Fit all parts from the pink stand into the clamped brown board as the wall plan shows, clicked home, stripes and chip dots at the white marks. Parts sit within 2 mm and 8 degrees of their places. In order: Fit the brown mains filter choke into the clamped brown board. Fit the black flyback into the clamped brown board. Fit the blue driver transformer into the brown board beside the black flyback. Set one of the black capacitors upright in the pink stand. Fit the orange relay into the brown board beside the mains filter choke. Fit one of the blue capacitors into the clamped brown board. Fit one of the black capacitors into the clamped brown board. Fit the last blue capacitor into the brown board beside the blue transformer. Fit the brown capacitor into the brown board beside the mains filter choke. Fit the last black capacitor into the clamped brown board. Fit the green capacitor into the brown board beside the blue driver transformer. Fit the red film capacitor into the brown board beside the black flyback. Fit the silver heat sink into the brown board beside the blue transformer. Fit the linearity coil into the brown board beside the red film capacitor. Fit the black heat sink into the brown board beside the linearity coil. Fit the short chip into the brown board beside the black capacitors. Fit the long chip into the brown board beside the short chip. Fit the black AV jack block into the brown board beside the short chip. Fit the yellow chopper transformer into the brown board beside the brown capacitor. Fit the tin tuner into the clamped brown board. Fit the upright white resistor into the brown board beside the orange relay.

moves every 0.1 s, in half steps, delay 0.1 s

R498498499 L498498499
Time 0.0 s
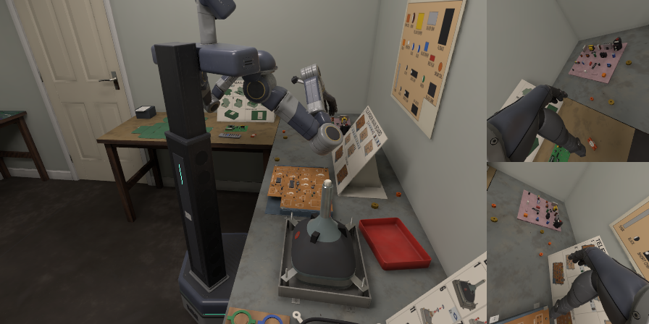C527 R579608569500600500573500568096t515488623i521606624m504606625r487607622l472604602e563602487 L520605669500600500427500432096t515512623i521394624m504394625r487393622l472396602e443606644

L496498500
L491496507501496498500
L480494518501490498500e481490510
L467490530503486499500e463482518
L453488540503480497500e452478518
L439488548501476496500e440474518
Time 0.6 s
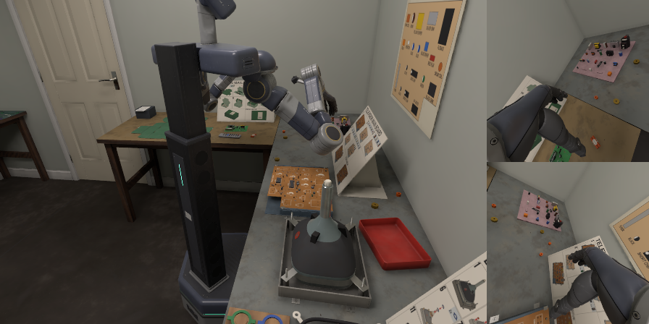C527 R579608569500600500573500568096t515488623i521606624m504606625r487607622l472604602e564602487 L516604674501600501431501427096t515512623i521394624m504394625r487393622l472396602e439604646

L426488555501472496500e430468516
L414492557503466499500e419464512
L403496553503464499500e411460505
R499500497 L394500550500464500500e405458496
L387504545498462499500e404456487
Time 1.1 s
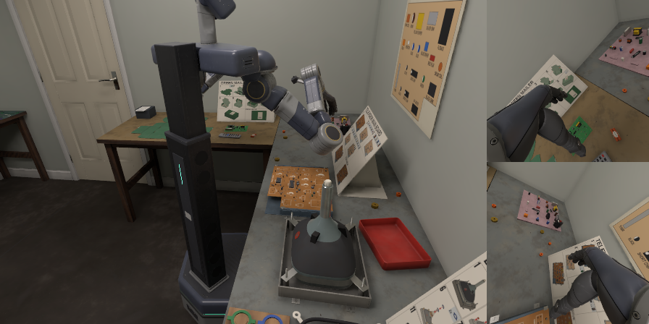C527 R579608569500600500573500568096t515488623i521606624m504606625r487607622l472604602e563602487 L495602689502600504455504411096t515512623i521394624m504394625r487393622l472396602e418595649

L384508535497462501500e410458479
L388510526497464501500e416460473
L395512518497466501500e427462468
L405512509497470501500e438468466
L420512502497474501500e451472471
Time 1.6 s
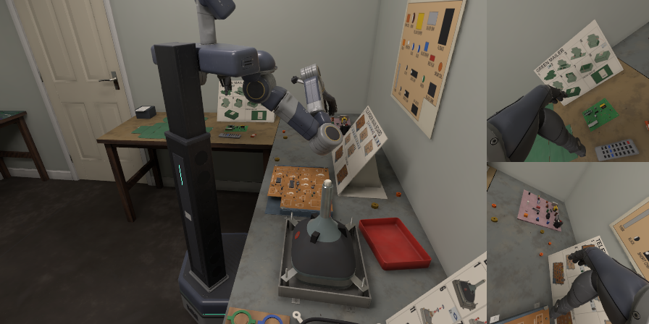C527 R579608569500600500573500568096t515488623i521606624m504606625r487607622l472604602e563602487 L464605698501600502489502401096t515512623i521394624m504394625r487393622l472396602e393584643

L438508500497480501500e465478478
L460504498497488501500e480484486
L482502497499494502500e491490495
hold
hold
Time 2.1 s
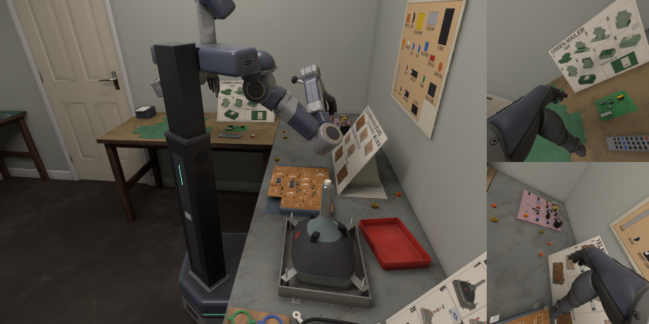C527 R579608569500600500573500568096t515488623i521606624m504606625r487607622l472604602e563602487 L450607699500600500505500400096t515512623i521394624m504394625r487393622l472396602e384579637

hold
hold
hold
L499496497
hold
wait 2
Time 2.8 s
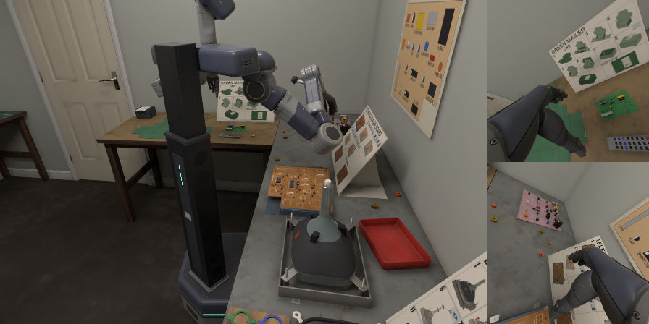C527 R579608569500600500573500568096t515488623i521606624m504606625r487607622l472604602e563602487 L450607699500600500505500400096t515512623i521394624m504394625r487393622l472396602e384579637

B500501498
B501503492
B503505483
L499500497 B504508475
B506512466
L498500499 B507514458
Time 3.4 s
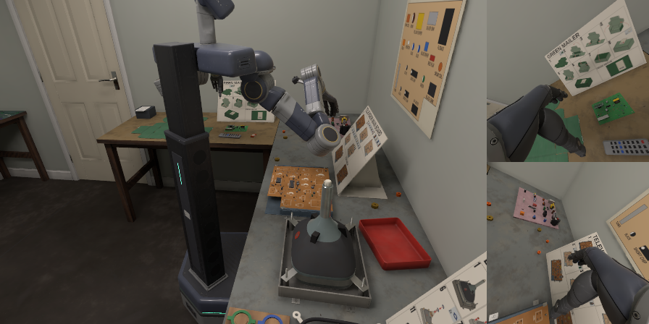C527 R580608565500600500577500564096t515488623i521606624m504606625r487607622l472604602e560602484 L457607701500600500500500400096t515512623i521394624m504394625r487393622l472396602e388579642

B508516451
B509519445
B511521438
B512522433
B513523428
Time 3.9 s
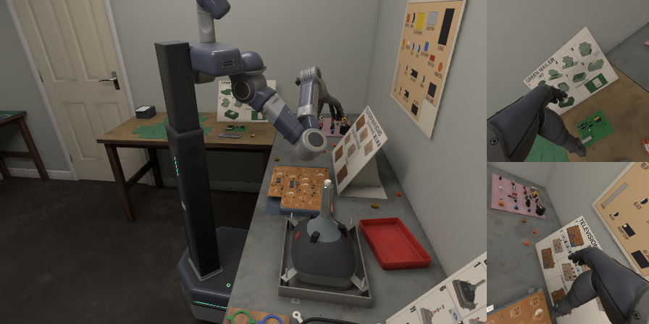C527 R581608551500600500588500548096t515488623i521606624m504606625r487607622l472604602e546602476 L487607708500600500480500402096t515512623i521394624m504394625r487393622l472396602e408579664

B513524425
B514525422
B514526421
B514526420
B514526420
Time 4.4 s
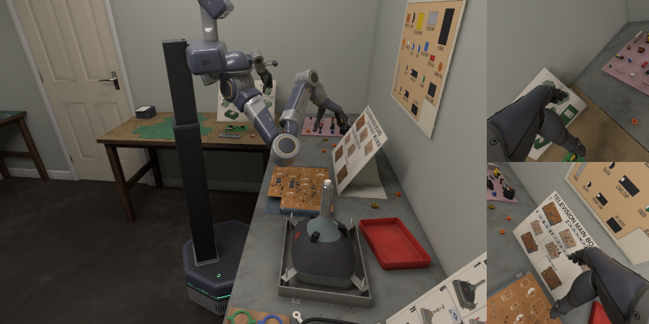C527 R578608530500600500598500520096t515488623i521606624m504606625r487607622l472604602e522602468 L533607707500600500453500412096t515512623i521394624m504394625r487393622l472396602e445579688

B514526421
B514525423
B513524427
B512523431
B511521436
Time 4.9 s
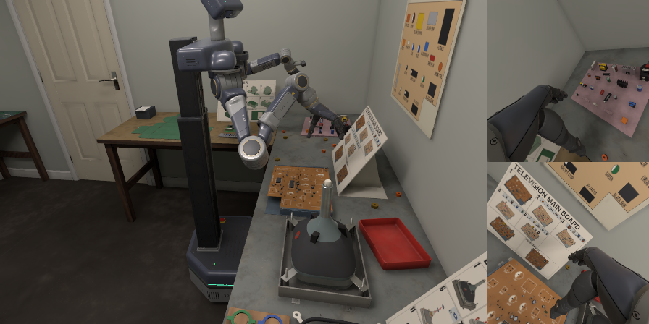C527 R568608510500600500600500491096t515488623i521606624m504606625r487607622l472604602e497602467 L578607693500600500429500430096t515512623i521394624m504394625r487393622l472396602e488579701

B510519441
B509517448
B507515455
B506513462
B505510470
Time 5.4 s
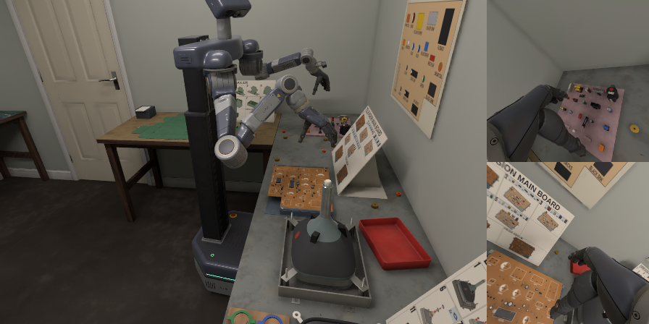C527 R558608498500600500595500469096t515488623i521606624m504606625r487607622l472604602e479602472 L607607674500600500415500447096t515512623i521394624m504394625r487393622l472396602e521579701

B504507479
B502504488
hold
hold
hold
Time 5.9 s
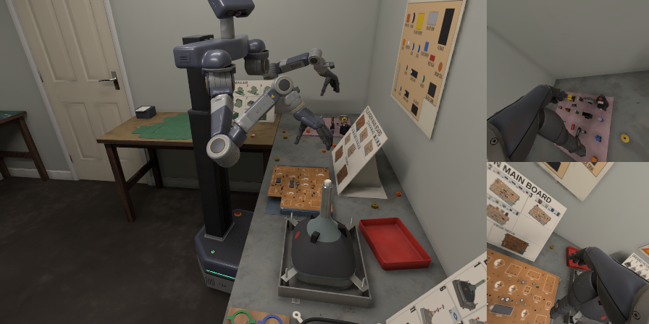C527 R554608495500600500593500463096t515488623i521606624m504606625r487607622l472604602e473602474 L616607667500600500412500453096t515512623i521394624m504394625r487393622l472396602e531579700

E511502
E537506
E570512
E601517
E619520
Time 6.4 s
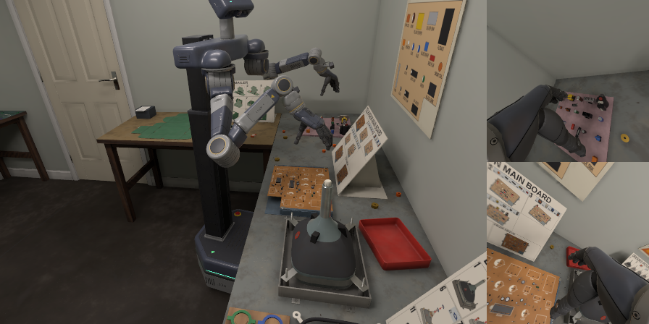C527 R554608495500600500593500463096t515488623i521606624m504606625r487607622l472604602e473602474 L615607667500600500412500453096t515512623i521394624m504394625r487393622l472396602e531579700

E621520
E606517
E576512
hold
hold
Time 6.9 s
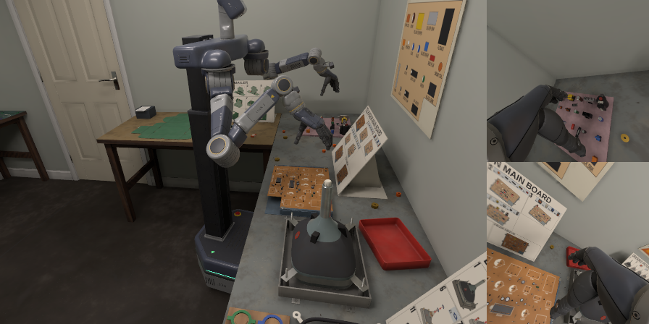C527 R554608495500600500593500463096t515488623i521606624m504606625r487607622l472604602e473602474 L615607667500600500412500453096t515512623i521394624m504394625r487393622l472396602e531579700

hold
hold
hold
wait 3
Li498500500m500512501r500507501l500501500
Li496500500m500543488r500533498l502518507
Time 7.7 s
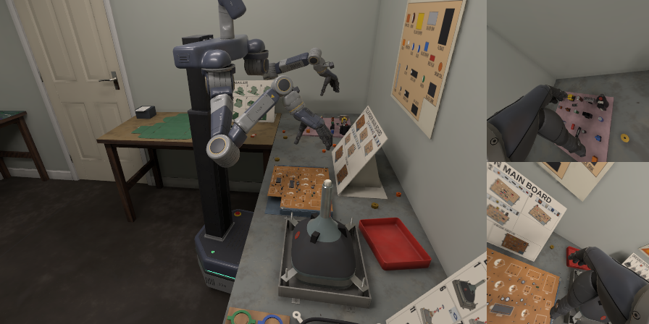C527 R554608495500600500593500463096t515488623i521606624m504606625r487607622l472604602e473602474 L615607667500600500412500453096t515512623i521394624m504394625r487393622l472396602e531579700

Li495500500m501558464r502561474l505549500
Lm502542455r502554453l507562474
Li498500500m502518467r504529453l505542454
Lm501504486r501506474l503513462
Lm500502493l501500483
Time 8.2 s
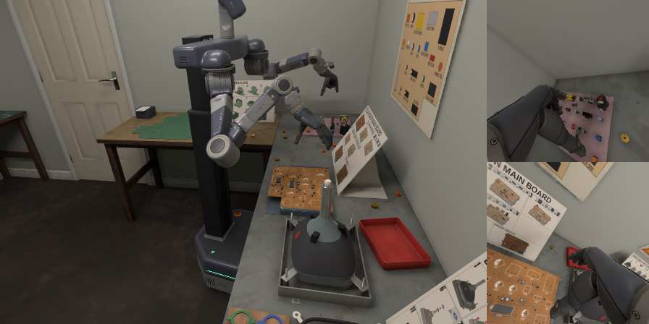C527 R554608495500600500593500463096t515488623i521606624m504606625r487607622l472604602e473602474 L615607667500600500412500453072t515512623i516395624m506455580r490460574l478462571e531579700

Lr500500495l501500494
R490500496500502500500 L500500506500498500500t500493501i500507501m500500497r500499496l500500496
R474498485500508500500 L506502518500490500500t500488501i500511501
R457498471500514498500 L513512532500482500500t500487501i500513501
R437498457500520498500 L519530546500476500500t500488500i500514500
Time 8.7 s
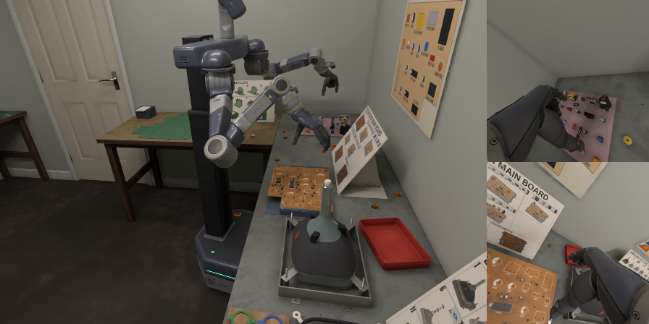C527 R550608493500600500591500459096t515488623i521606624m504606625r487607622l472604602e471603474 L617608670500600500414500448058t515503624i515404625m506456575r490460566l478461560e532579700

R425498450500522500500 L523546556500472500500t500487500i500514500
R423498450500524502500e434512521 L527558565500468498500t500487500i500513500e508518490
R423498448500524502500e435510525 L531566569500466498500t500488500i500511500e512518488
R425498448500524500500e439512531 L531570569502466500500t500490500i500505500e518520484
R425500448500524500500e443512535 L529570565502466500500t500498500i500504500e524522483
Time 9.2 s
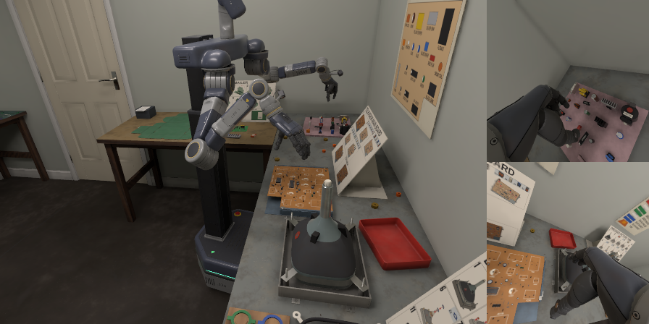C527 R530608479501600500580500440096t515488623i521606624m504606625r487607622l472604602e453608481 L625623687500600499433499426029t515484624i515424625m506456574r490459566l478461559e534584697

R423500448500526502500 L529570565502466498500t500498500e526518481
R423498448500526502500 L529572565500468498500t500498500i500504500
R423498448500524500500 L527574563500468498500t501485497i501515497m500500498r500500498l501500498
R423498448500524500500 L525572557502470498500t500497500i500503500m500500499r500500499l501500500
R423498448500524502500 L523564550502474498500t499503501i499496501m500500501r500501500
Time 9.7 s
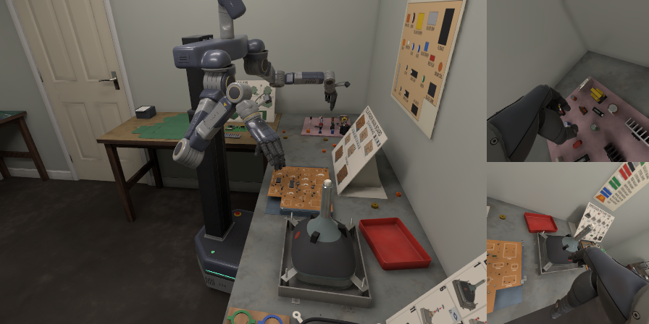C527 R510608465501600500563500423096t515488623i521606624m504606625r487607622l472604602e439611492 L633644705499600499459499409013t516474623i516435624m506456573r490460565l479461558e542589691

R423498448498524502500e501524534 L517554540502480500500t499507501m500500501r500500501l500500501
R423498448498524500500e527538535 L511542528502486500500
R423500448500524500500e535532525 L508532518500490498500
R423500448500526502500e536524513 L504526508
R423498448500526502500e534516503 L500518502
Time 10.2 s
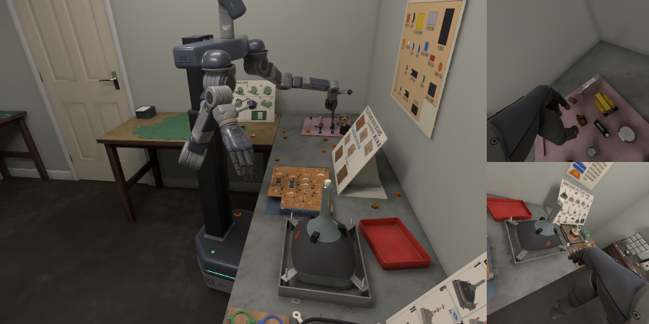C527 R489607451501600500544500410096t515488623i521606624m504606625r487607622l472604602e441618501 L637657713500600500473499404023t515480624i515427626m506456574r490460566l479461559e551591684

R423498448500524500500e532512497
R423500448500524500500e530508491
R423500448500524502500e528502487
R431498453498522502500e520498484 L498498502
R447498463498518502500e506496488
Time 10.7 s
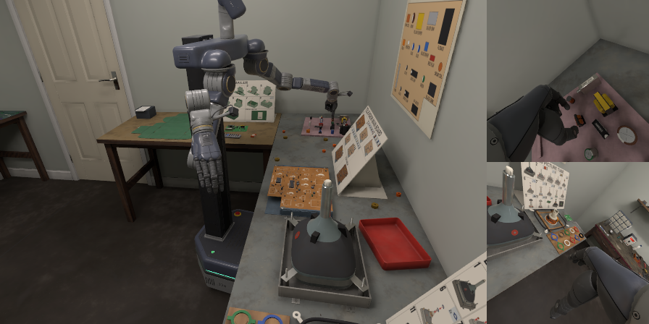C527 R468607436500600501522500402096t515488623i521606624m504606625r487607622l472604602e449621500 L637658713500600500473500404023t515480624i515427626m506456574r490460566l479461559e552592683

R466498477500512500500
R484498490
hold
hold
hold
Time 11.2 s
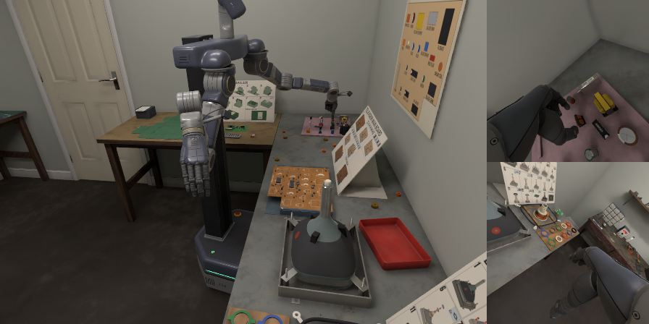C527 R462607432501600500514500401096t515488623i521606624m504606625r487607622l472604602e449620498 L637659714500600500473500404023t515480624i515427626m506456574r490460566l479461559e552592683

hold
L500498500
R496500500 L502498498
hold
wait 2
L496510498502498500500
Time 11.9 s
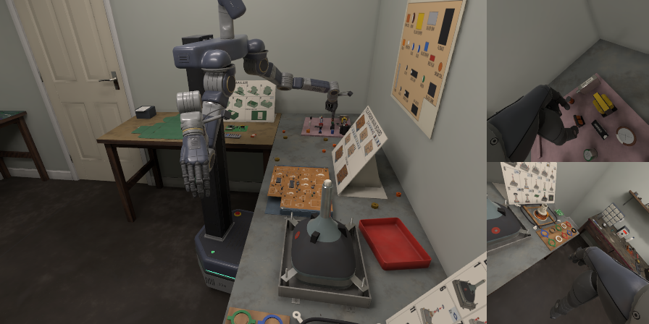C527 R462607432500600500514500401096t515488623i521606624m504606625r487607622l472604602e449620498 L637659713500600500473500404023t515480624i515427626m506456574r490460566l479461559e552592683

L496522496
L498526496
L498524498
L498516500
L498510500
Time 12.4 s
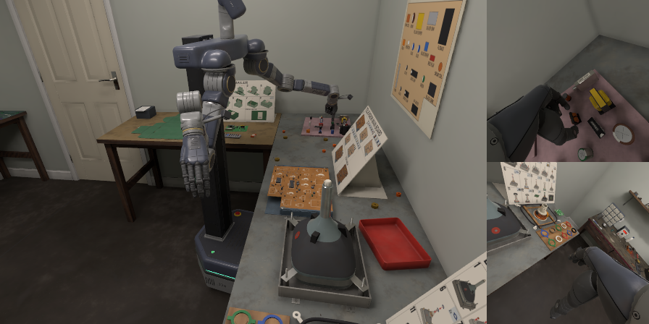C527 R462607432500600500514500401096t515488623i521606624m504606625r487607622l472604602e449620498 L637664713500600501474501403023t515480624i515427626m506456574r490460566l479461559e553594680

hold
L498500500
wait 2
Lt500495500i500506499
hold
Lt500495500i500506500
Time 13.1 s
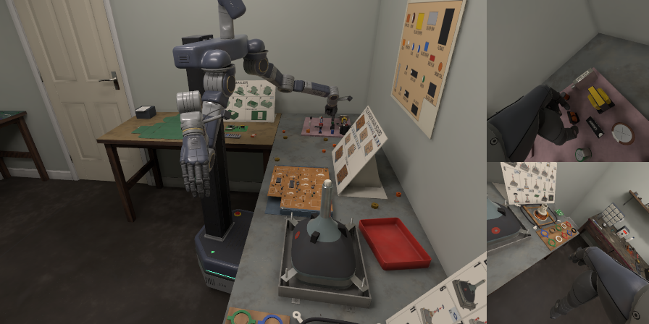C527 R462607432500600500514500401096t515488623i521606624m504606625r487607622l472604602e449620498 L637666713500600501474501403021t515479624i515429626m506456574r490460566l479461559e553594680

Lt500496500i500504500
Lt500497500i500504500
Lt500496500i500505500
Lt500498499i500503499
Lt501493498i501508498m500500498r500500498l500500499
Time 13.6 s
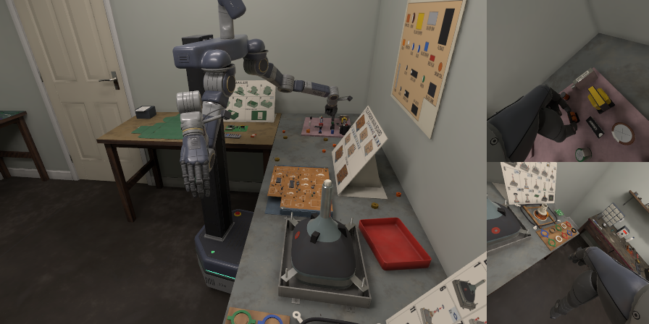C527 R462607432500600500514500401096t515488623i521606624m504606625r487607622l472604602e449620498 L637665713500600501474501403012t515473624i515435626m506456574r490460566l479461559e553594680

Lt501487497i502512496m500500497r500500497l501500497
Lt501486496i502513496m500500497r500500497
Lt501486496i502513496m500500497r500500497l501499497
Lm500500497r500500497
Lm500500497r500500497l500500498
Lm500500497r500500497l500500498
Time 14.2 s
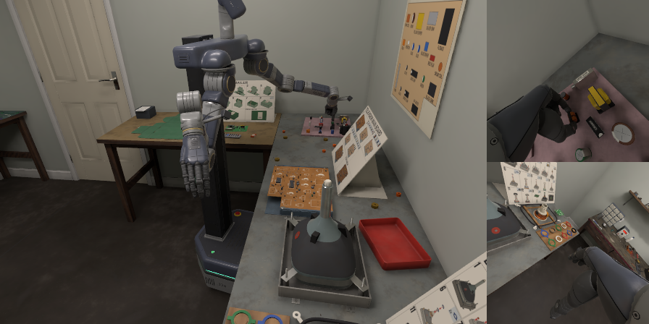C527 R462607432500600500514500401096t515488623i521606624m504606625r487607622l472604602e449620498 L637666713500600501474501403011t515472624i515436625m506456570r490460562l479460555e553594680

hold
Lm500500497r500499497l500499498
hold
Lm500500497l500499498
L498496500m500499498r500499499
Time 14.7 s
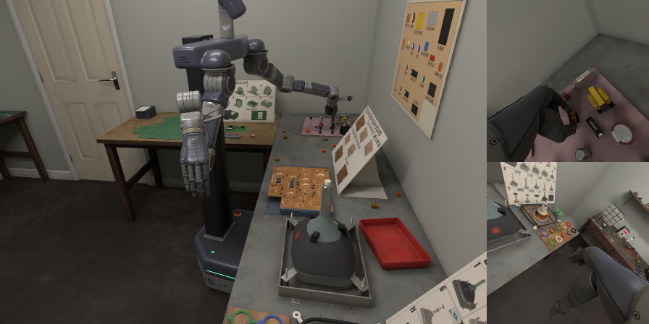C527 R462607432500600500514500401096t515488623i521606624m504606625r487607622l472604602e449620498 L637666713500600501474501403011t515472624i515436625m506456565r490459557l479459552e553594680

L498492500
L498484500
L500474500m500500499r499499499e500486510
L498466500
L498462500
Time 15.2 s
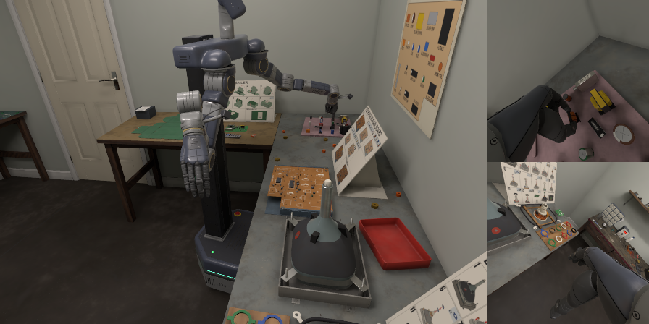C527 R462607432500600500514500401096t515488623i521606624m504606625r487607622l472604602e449620498 L637661713500600501474501403011t515472624i515436625m507455563r490458556l478459551e553593681

L498470500
hold
hold
hold
L494482488
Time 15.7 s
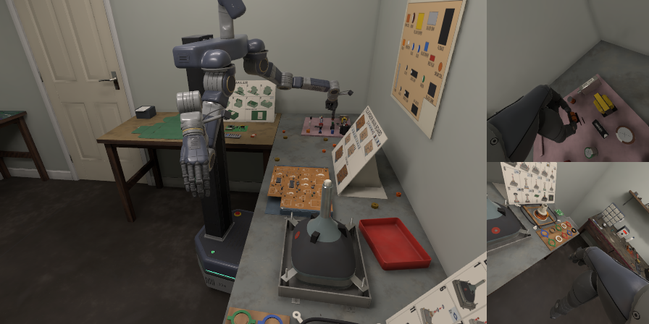C527 R462607432500600500514500401096t515488623i521606624m504606625r487607622l472604602e449620498 L637657713500600501474501403011t515472624i515436625m507455562r490458556l478459551e552591683

L487468470
L477468444
L470476421e482508510
L468482407500498502500e488508504
L466486401e494514496
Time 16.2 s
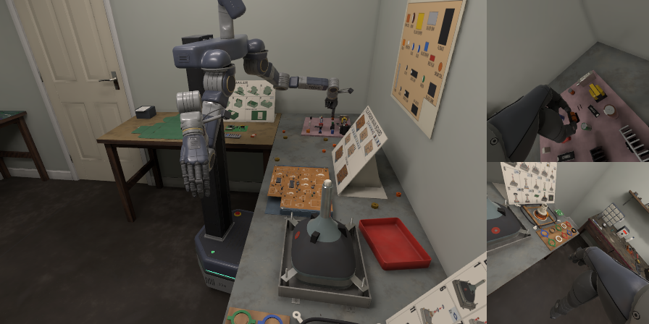C527 R462607432500600500514500401096t515488623i521606624m504606625r487607622l472604602e449620498 L632650699500600501474501403011t515472624i515436625m507455562r490458556l478459551e547592686

L464488399e496518490
L464490401e500518486
L464494399498498500500e508518482
L464496397e512518476
L464496399e517518470
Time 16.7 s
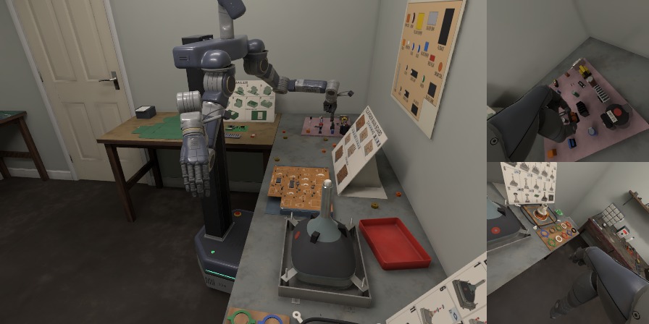C527 R462607432500600500514500401096t515488623i521606624m504606625r487607622l472604602e449620498 L622648671500600501476501403011t515472624i515436625m507455562r490458556l478459551e547597683

R498500502 L464496399e523518466
L464496399e525518463
L464496401500498502500e527518457
L464496401e531516451
L464498399e545488461
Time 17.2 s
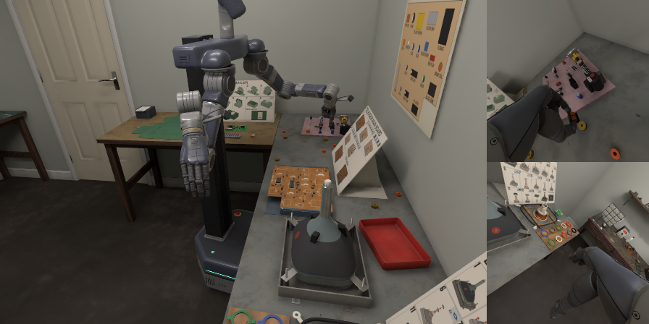C527 R462607432500600500514500401096t515488623i521606624m504606625r487607622l472604602e449620498 L613646643500600501477501403011t515472624i515436625m507455562r490458556l478459551e552602674

L466500401e567448471
L466498403e577432464
L464498403498498500500e571440447
L464500403e559452431
L464500403e550464421
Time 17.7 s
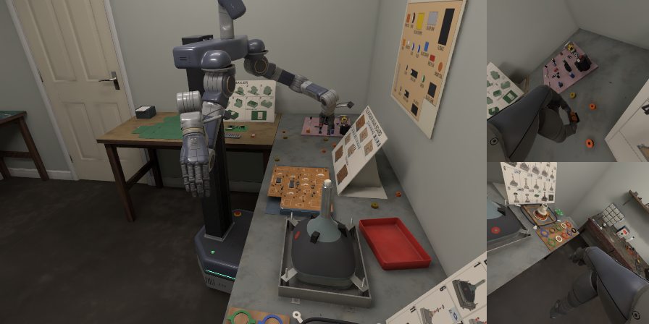C527 R462607432500600500514500401096t515488623i521606624m504606625r487607622l472604602e449620498 L603646615501600501477501403011t515472624i515436625m507455562r490458556l478459551e569591662

L466500401e540474413
L466500401500498502500e530482407
L464500403e522482402
L464502403e512488404
L464504403498500500500e502494404
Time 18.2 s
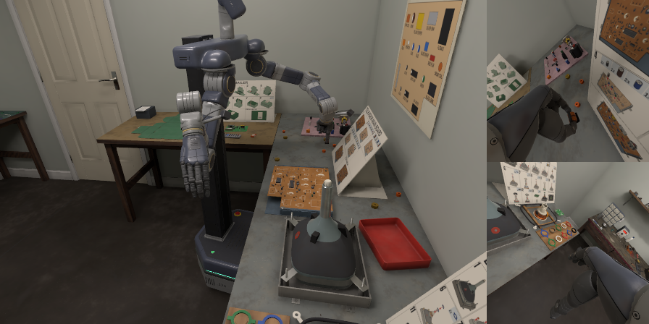C527 R462607432500600500514500401096t515488623i521606624m504606625r487607622l472604602e449620498 L594647588500600502478501402011t515472624i515436625m507455562r490458556l478459551e579584637

L466504403e494494402
L466504403498498500500e488484398
L466506405e480484400
L468508411e472494407
L472508425e470498425
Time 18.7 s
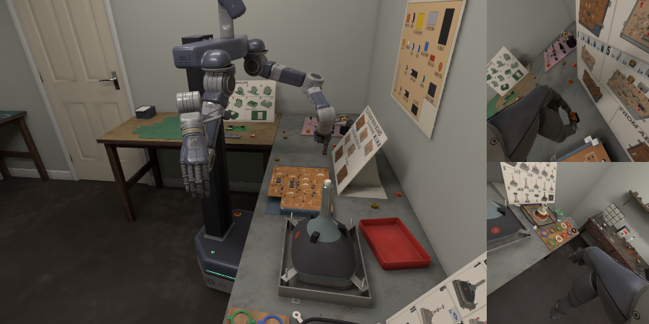C527 R462607432500600500514500401096t515488623i521606624m504606625r487607622l472604602e449620498 L584649560500600501480501402011t515472624i515436625m507455562r490458556l478459551e577581609

L477506442
L483506458
L489508470
L492510482
L494510490
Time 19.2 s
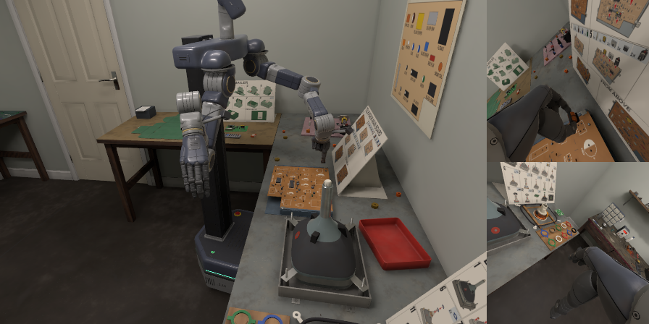C527 R462607432500600500514500401096t515488623i521606624m504606625r487607622l472604602e449620498 L580651546500600501480501402011t515472624i515436625m507455562r490458556l478459551e569581593

L496510496
L498508502
L500504504
hold
hold
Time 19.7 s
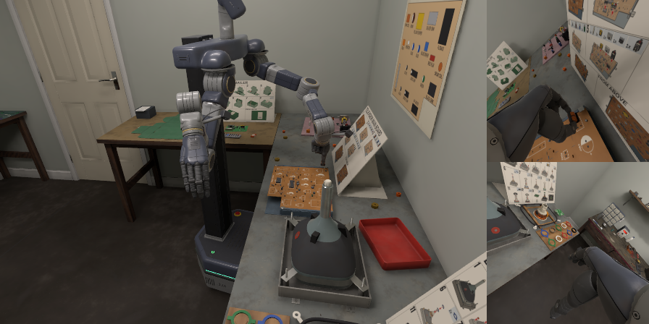C527 R462607432500600500514500401096t515488623i521606624m504606625r487607622l472604602e449620498 L579653545500600501479501402011t515472624i515436625m507455562r490458556l478459551e567582591

L498500502
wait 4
L498498504
L498498506
hold
hold
hold
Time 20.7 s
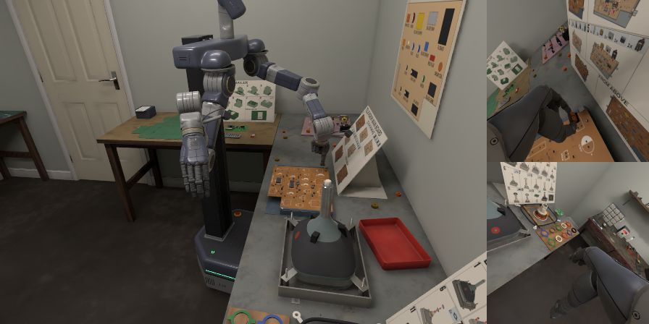C527 R462607432500600500514500401096t515488623i521606624m504606625r487607622l472604602e449620498 L579653546500600501479500402011t515472624i515436625m507455562r490458556l478459551e568583592

L498478502
L498460502
L500478504
L500506502
L500518502
